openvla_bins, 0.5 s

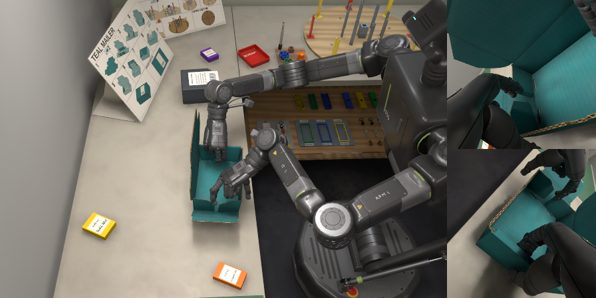R -17 21 1491, -10 61 79, 3 79 -61, 12, tips 17 32 124, 26 59 125, 9 58 124, -10 44 54, -22 42 51. L 24 148 1345, -5 86 50, 97 -8 23, 91, tips 15 6 124, 23 -99 126, 6 -100 125, -10 -40 66, -22 -39 59. Base. Camera 1922, 2 -66 -75

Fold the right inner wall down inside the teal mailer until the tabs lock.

128 127 127 128 128 128 89 126 121 129 126 140 128 126 136 129 128 126 135 129 125 132 128 128 128 128 128 128 242 128 128 128 128 128 128 128 128 128 128 128 128 128 128 128 128 128 128
